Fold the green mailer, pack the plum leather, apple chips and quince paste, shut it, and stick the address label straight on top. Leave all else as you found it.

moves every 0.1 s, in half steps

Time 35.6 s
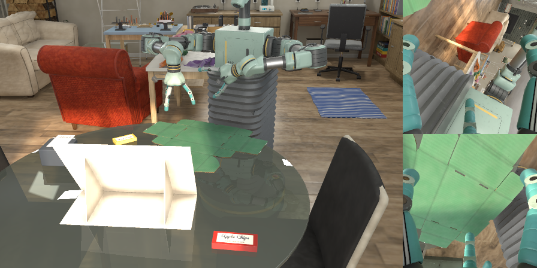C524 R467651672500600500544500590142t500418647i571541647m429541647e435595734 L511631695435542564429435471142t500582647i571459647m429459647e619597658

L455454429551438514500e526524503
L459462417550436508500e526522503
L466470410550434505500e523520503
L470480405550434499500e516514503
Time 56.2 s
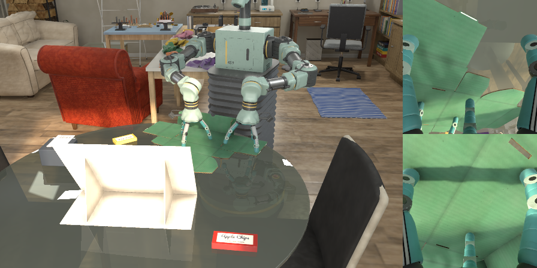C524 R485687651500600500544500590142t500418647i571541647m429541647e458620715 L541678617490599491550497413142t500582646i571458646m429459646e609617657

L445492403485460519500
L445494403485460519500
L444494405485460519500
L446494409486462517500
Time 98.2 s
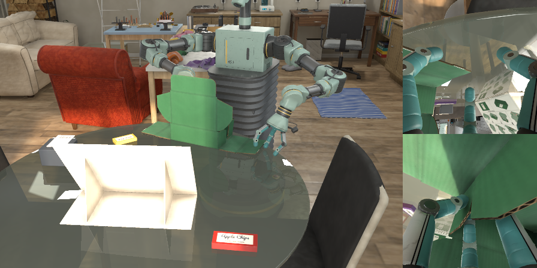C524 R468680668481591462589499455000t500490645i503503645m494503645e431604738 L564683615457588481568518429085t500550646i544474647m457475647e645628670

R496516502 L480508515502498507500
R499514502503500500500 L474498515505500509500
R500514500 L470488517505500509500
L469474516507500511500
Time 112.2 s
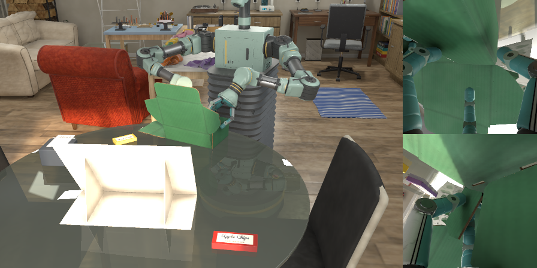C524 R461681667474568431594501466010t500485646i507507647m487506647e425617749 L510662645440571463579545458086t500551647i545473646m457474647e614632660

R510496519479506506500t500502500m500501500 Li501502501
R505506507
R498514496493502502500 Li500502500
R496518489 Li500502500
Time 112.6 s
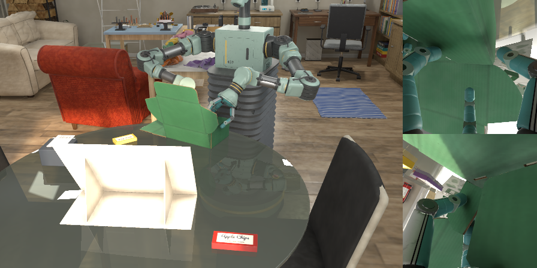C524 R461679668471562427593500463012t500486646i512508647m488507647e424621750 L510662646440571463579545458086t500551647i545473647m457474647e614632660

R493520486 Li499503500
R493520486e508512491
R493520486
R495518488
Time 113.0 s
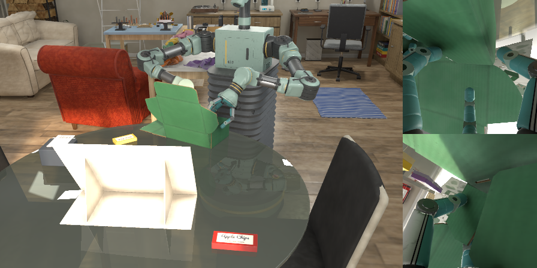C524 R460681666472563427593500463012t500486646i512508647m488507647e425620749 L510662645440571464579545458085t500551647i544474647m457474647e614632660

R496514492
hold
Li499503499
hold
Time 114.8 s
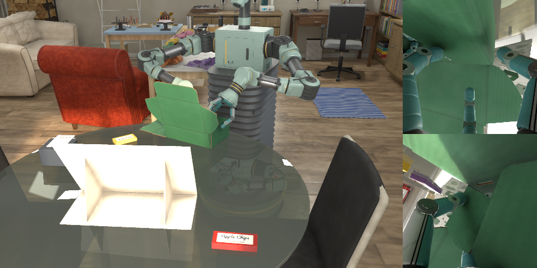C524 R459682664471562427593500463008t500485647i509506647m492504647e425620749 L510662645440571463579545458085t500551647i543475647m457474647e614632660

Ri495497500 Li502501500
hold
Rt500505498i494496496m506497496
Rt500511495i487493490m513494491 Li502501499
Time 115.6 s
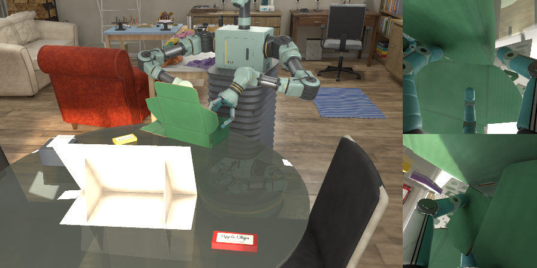C524 R459682664471562427593500463000t500488645i506503646m495501645e425620749 L510662645440571463579545458085t500551647i544475646m457474647e614632660

hold
Li500500501
R505506504
R506508505
R506510508496500502500
R508510509499500502500
R508512512
R508512512500498500500
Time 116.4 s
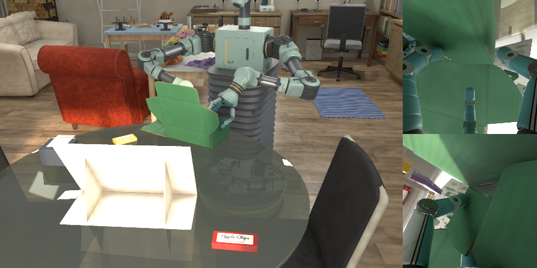C524 R459683665471563428593500463000t500488645i506503646m495501645e425620748 L510662645440571463579545458085t500551647i544475647m457474647e614632660

R508514512
hold
hold
Li499500500
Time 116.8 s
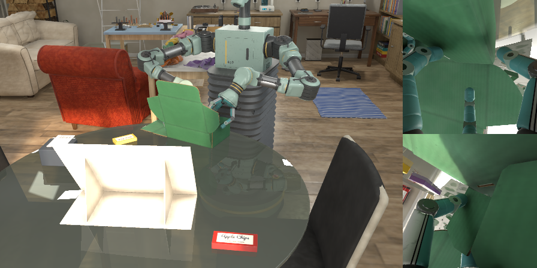C524 R460683665472564428593500463000t500488645i505503645m495501645e425620749 L510662645440571463579545458085t500551647i544475647m457474647e614632660

R506514508498500499500
R506516508503500497500 L499492502
R507520511505500494500 L500488503
R508524512508500494500
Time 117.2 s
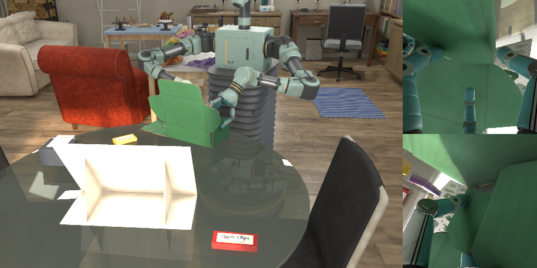C524 R460683665472565429593500463000t500488645i505503645m495501645e425620748 L510661645440571463579545458084t500551647i543475647m457474647e614631660

R508526512509500492500 Li501500500
R508528512512500492500
R507528511512498492500 L500498500
R508526509
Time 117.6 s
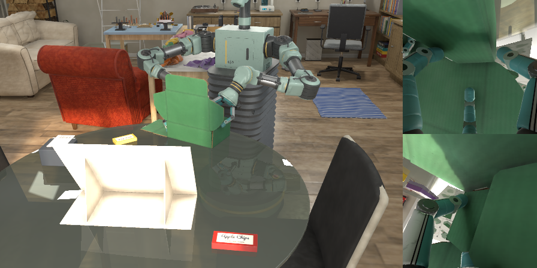C524 R460685666475571434593498463000t500488645i505503645m494501646e425618748 L510661645440571463579545458084t500551647i542475647m457474647e614631660

R506522508504500495500 Li502500500
hold
Rm519491487
hold
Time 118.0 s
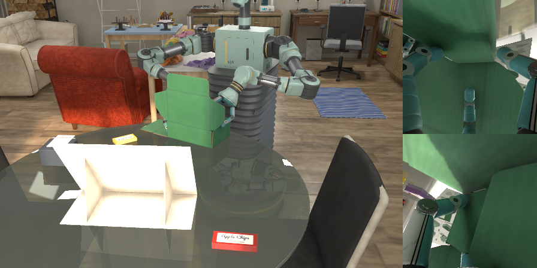C524 R460685666476572435593497462000t500489645i504503645m494501646e425618748 L510661645440571463579545458084t500551647i543475647m457474647e614631660

Li502500500
R505518507499498502500
R503514505495498503500
R505508504491498505500 L499504502500502500500
R503506503486500507500 L499512502502506501500
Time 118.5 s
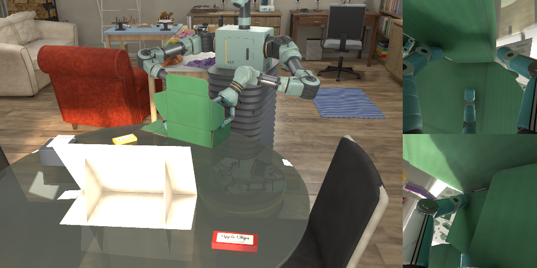C524 R460685666475571434593498463000t500488645i504503645m494501646e425618748 L510661645440571464579545458085t500551647i543475647m457474647e614631660

R503504503486500507500 L499520504502510501500
L500524503502512501500
L499522504498510499500t500498500i498502500m502502500
L499518504495506493500t500491499i489506499m510507499
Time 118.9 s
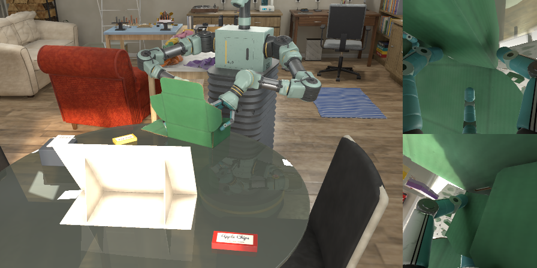C524 R460684666474568432593499463000t500488645i504503645m494501646e425619748 L510665646437571468576546454083t500550647i543475646m457475647e616633661

L496514505490502487500t500484497i480512496m520512496
L495514503484500479500t500474494i468519490m531518490
L495514503481498476500t500474493i471518488m529517488
L495514503479498475500t500486497i488508496m512507496
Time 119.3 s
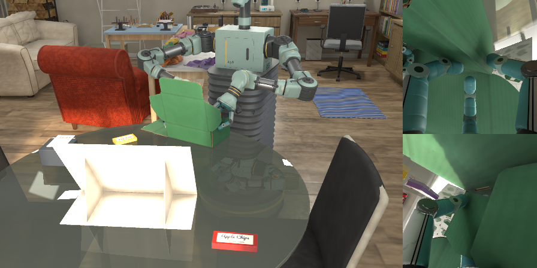C524 R460684666474568432593499463000t500488645i504503645m494501646e425619748 L510668645446575461580533451024t500532644i511491637m488493638e612633660

L492512506484500479500t500486498i498503502m503501502
Lt500492500i508498507m493496506
Lt500495500i511496507m491495505
Lt500498500i513495506m491495504
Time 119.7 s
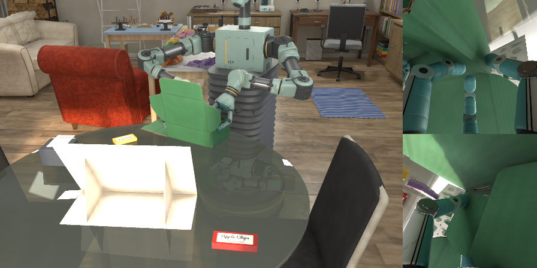C524 R460684666474568432593499463000t500488645i504503645m494501646e425619748 L510669645452576457583523449027t500532646i511491640m484491642e607631659

Lt500499500i513495505m491495503
Lt500499500i512496504m493496502
Lt500499500i510497503m495497501
Lt500499500m496498501
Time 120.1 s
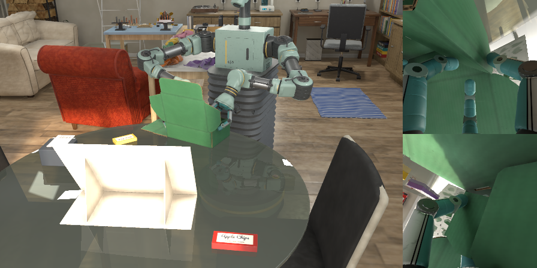C524 R460684666473568432593499463000t500488645i504503645m494501646e425620748 L509669645452576457583523449044t500535646i522485644m475485645e607631659

Li507499502m497498501
Lt500499500
R505514504501500498500 Lm498499501
R505520507505500497500 Li505500501
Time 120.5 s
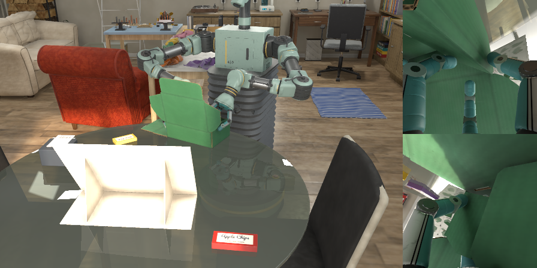C524 R460684666474569432593499463000t500488645i504503645m494501646e425619748 L509669645452576457583523449049t500536647i524484645m472484646e607631659

R505520507507500495500e502498494
R506520505 Lm499499500
R505518504 Li504500501
L499502504t500499500
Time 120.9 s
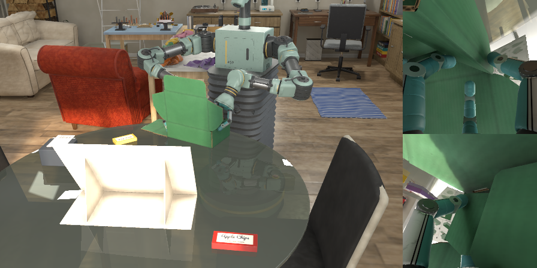C524 R460685667474571434593498462000t500489645i504503645m494501646e425618748 L509669645452576457583524449050t500536647i525483645m471483647e606631659

L496506505495500493500i505500501m499499500
L496512505490502487500t500499500i505499501m498499500
L497516503486502483500t500500499i506499501
L502518501486504483500t500499500i502501501m501501500
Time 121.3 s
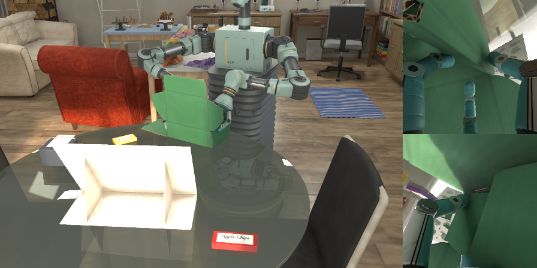C524 R460685667475571434593498462000t500489645i504503645m494501646e425618748 L509670646455577454583517447054t500537647i527482646m470482647e604631659

L503518500486504486500t500495499i496505500m506504499
L504516498486504489500t500489498i489508497m513507496
Lt500485495i484512493m518510493
L503506500495502496500t500490497i490508496m510506496
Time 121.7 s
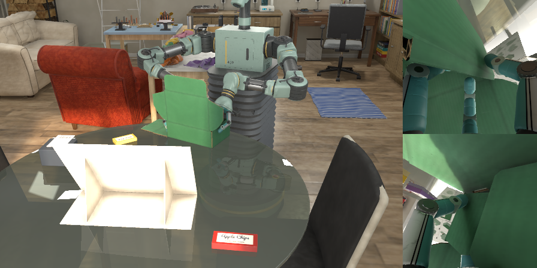C524 R460685667475571434593498462000t500489645i504503645m494501646e425618747 L510673645460576448583506445031t500530645i516488643m483490642e602632659

Lt500493499i496505499m503502500
R505516504498498499500 Lt500496500i504500502m496498503
Lt500498500i506499503m494497503
Lt500499500i507498503m494497502
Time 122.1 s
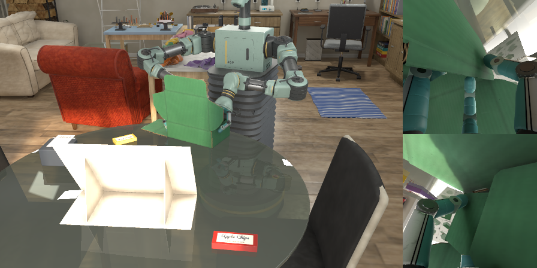C524 R460685667475571434593498463000t500489645i504503645m494501646e425618748 L510673645460576448583506445032t500530646i516488643m481489644e602632659

Lt500500501i507498503m495497502
L499502502498500499500t500499500i506499502
L502506501497502497500t500499500i506499501m497498501
L504510498493504496500t500498499i501502500m501501500
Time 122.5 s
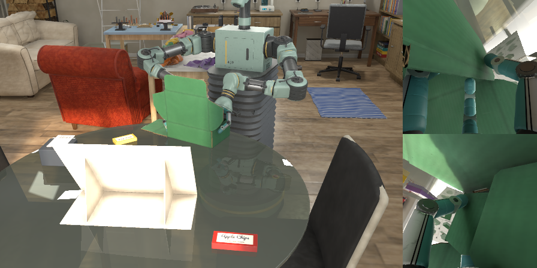C524 R460685667475571434593498463000t500489645i504503645m494501646e425618748 L510673645461576448583504444040t500531646i520486645m477487646e601632659

L504514498t500494498i495506498m507504498
L505514497494504498500t500487496i486511494m516509493
L505512497494504498500t500478491i477516486m525514486
L507510495494504498500t500475489i474517482m526515483
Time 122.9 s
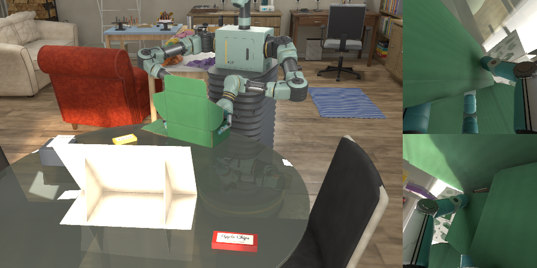C524 R460685667475571434593498463000t500489645i504503645m494501646e425618748 L511675644461574446582501443017t500525644i510491641m490494640e602633660

L504510498494504501500t500479490i483513487m516509489
L504510498496504502500t500478490i485513489m515510490
L505510497t500478490i485513489m516510489
L507512495499502502500
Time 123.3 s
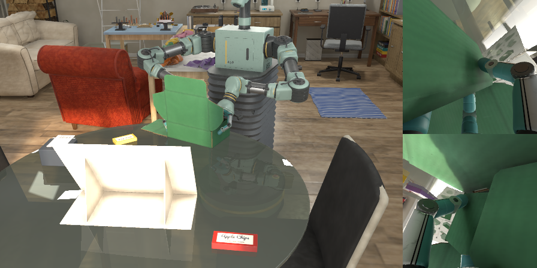C524 R460685667475571434593498463000t500489645i504503645m494501646e425618748 L512676644459572444580500441009t500521644i504493639m494495639e604634660

L506514492499502502500i484513487
L506516492497502503500
Li484514487
L505514494500500500500
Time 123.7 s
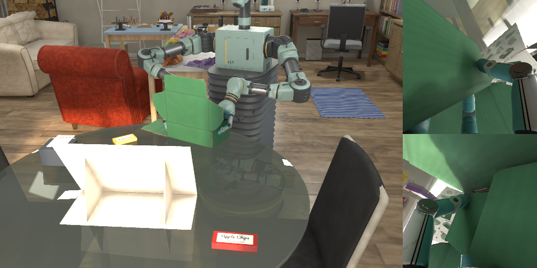C524 R460685667475571434593498463000t500489645i504503645m494501646e425618748 L512676643457570443579500439008t500518643i504492640m494494639e606635661

L502514494m516512488
hold
Lt500480490i483515486m518513487
hold
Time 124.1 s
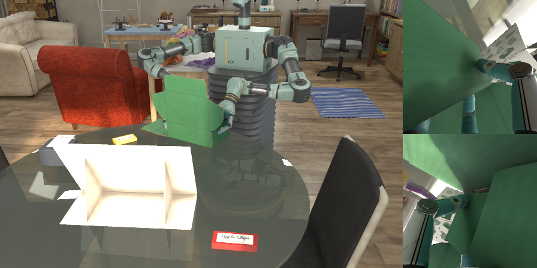C524 R460685667475571434593498463000t500489645i504503645m494501646e425618748 L512676643457570443579500439007t500518643i504492640m494494639e606635661

hold
hold
hold
L501504498t500484492i485512489m514510490
L502496501t500494497i494505496m506504496
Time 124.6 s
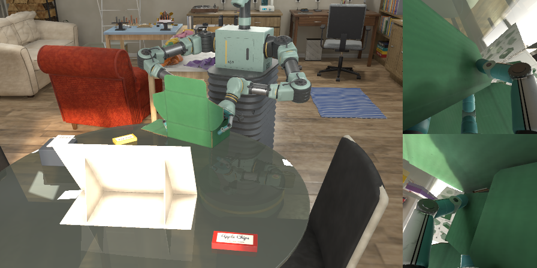C524 R460685667475571434593498463000t500489645i504503645m494501646e425618748 L512676643457570443579500439007t500518643i504492640m494494640e606635661

Lt500501500i501500500m499500500
Lt500502500i501499500m498499500
L499504502t500503500i502499500m498498500
L497512500503500500500t500503500i504499500m498498500
